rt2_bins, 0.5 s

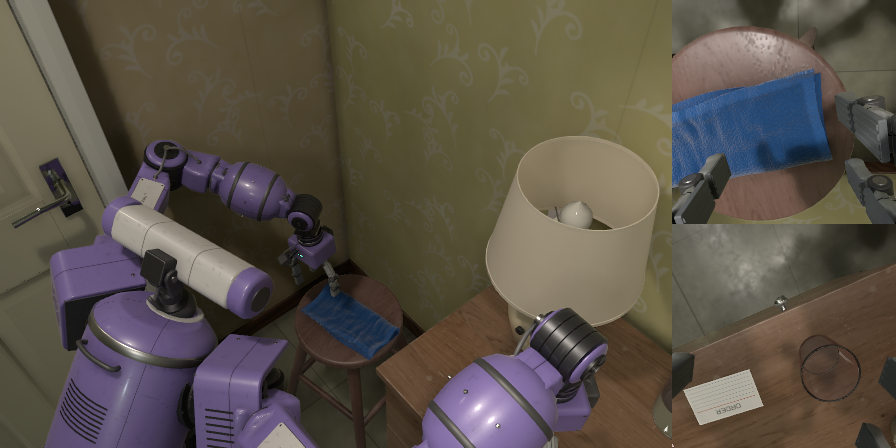R 333 -590 1004, -3 4 -100, 77 64 0, 128. L 611 73 575, 0 -8 -100, 8 99 -8, 90. Camera -131 -687 1947, 50 46 -74, 62 -78 -7

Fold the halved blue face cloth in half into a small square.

0 128 128 128 128 128 128 0 128 134 130 128 128 128 75
